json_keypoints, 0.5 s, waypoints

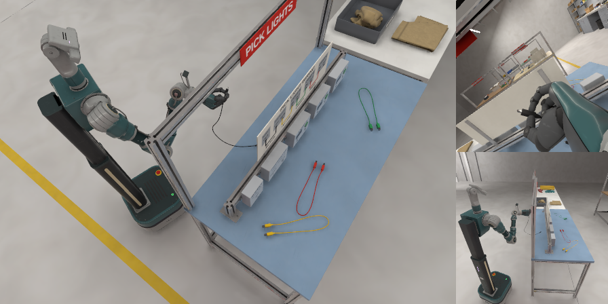R 574 -331 1217, 96 -17 -24, -15 -98 10, 1, tips 18 35 107, 22 56 108, 6 45 63, -10 43 56, -22 42 51. Base. Camera 126 -1128 2252, 23 45 -86, 81 -57 -9
{"arm": {"points": [459.5, -310.5, 1246.1, 575.9, -320.4, 1216.4, 572.7, -341.0, 1218.5], "thumb": [17.5, 34.6, 106.6], "index": [21.8, 56.0, 108.3], "middle": [6.3, 45.1, 62.8], "ring": [-10.4, 43.1, 55.6], "little": [-22.1, 42.1, 50.5]}, "base": [0.0, 0.0, 0.000]}

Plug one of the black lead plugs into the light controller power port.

{"arm": {"points": [448.7, -269.3, 1328.8, 566.0, -296.3, 1326.6, 559.9, -315.3, 1327.5], "thumb": [21.5, 47.6, 99.6], "index": [20.5, 44.6, 101.2], "middle": [6.3, 44.6, 63.0], "ring": [-10.1, 42.5, 55.9], "little": [-21.6, 41.7, 50.9]}, "base": [-0.1, -0.1, 0.000]}
